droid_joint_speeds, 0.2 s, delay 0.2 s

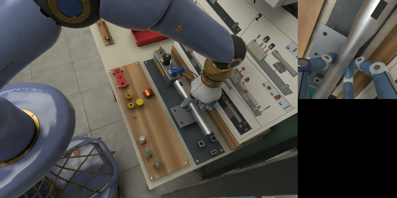R joints 20 51 -2 77 1 54 -10, 579 -196 57, -3 1 -100, 98 -20 -3, 12, tips 0 -29 146, 6 4 144, -4 4 145. Torso joints 542. Base. Camera 278 -332 593, 29 40 -87, 82 -57 2

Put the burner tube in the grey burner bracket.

[-0.04, 0.03, 0.00, -0.03, 0.00, 0.01, 0.04, 0.89, 0.000, 0.000, 0.000, 0.000, 0.000, 0.000, 0.000, 0.000, 0.000, 0.000, 0.000, 0.000, 0.00]
